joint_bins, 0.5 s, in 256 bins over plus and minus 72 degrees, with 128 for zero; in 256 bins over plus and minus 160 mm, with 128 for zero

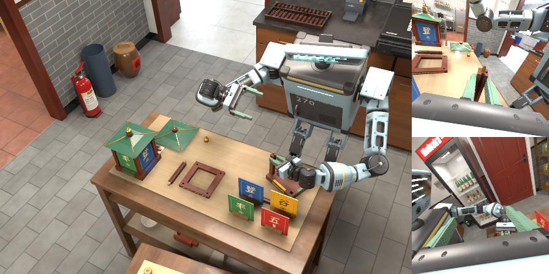R joints 89 35 -22 92 -54 83 -17, 475 -148 479, -10 98 -18, 96 5 -28, 110. L joints 78 21 -62 82 -52 66 -74, 458 -60 174, -38 -89 -24, -92 39 -1, 19. Torso joints 453. Base. Camera 1603 400 1609, -56 -41 -72, -51 86 -9

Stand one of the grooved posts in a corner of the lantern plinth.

128 128 128 128 128 128 128 255 126 127 128 126 128 128 125 1 127 128 128 128
